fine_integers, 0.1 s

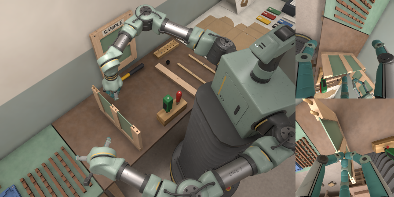R 535 -294 302, 6 2 -100, -90 44 -4, 4, tips 0 -10 146, 7 4 146, -9 5 146. L 670 2 335, 18 -42 -89, 94 -18 28, 142, tips 0 82 147, 72 -42 146, -72 -42 146. Base. Camera 539 349 1233, -14 -52 -84, -95 31 -3
53546,-29371,30234,-16260,26182,-241,370,0,-1026,14587,737,445,14581,-946,495,14591,66970,193,33463,21127,16412,-1606,14210,0,8200,14653,7156,-4156,14631,-7159,-4153,14647,0,0,0

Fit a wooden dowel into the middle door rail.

56376,-27133,29069,-16931,25631,-238,0,0,-508,14311,39,42,14184,-245,96,14193,66963,194,33479,21123,16409,-1608,14210,0,8156,14690,7152,-4146,14638,-7128,-4165,14643,-10,-6,3
